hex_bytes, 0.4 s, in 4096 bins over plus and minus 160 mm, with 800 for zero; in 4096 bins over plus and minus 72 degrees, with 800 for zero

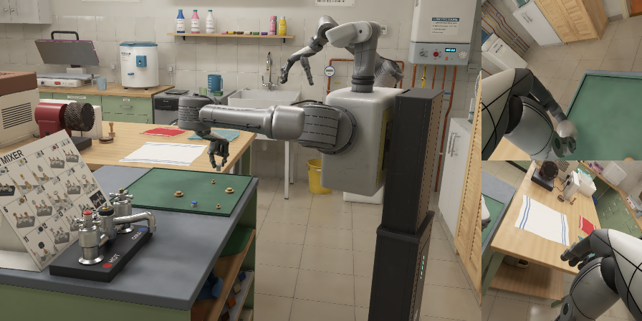R 232 227 1920, 0 100 0, -86 0 52, 104, tips 9 -10 133, 25 112 135, 7 113 135, -11 113 131. L -78 539 1775, 0 100 0, -78 0 -63, 12, tips 15 -31 134, 17 -69 135, 7 -49 67, -11 -47 60. Base. Camera 1464, 0 28 96, 100 -2 0

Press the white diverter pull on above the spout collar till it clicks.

80080080080080080000080080080080080080080080080080080080089DA1966D80880471FFFF800800800800800800800800800800800800800800800
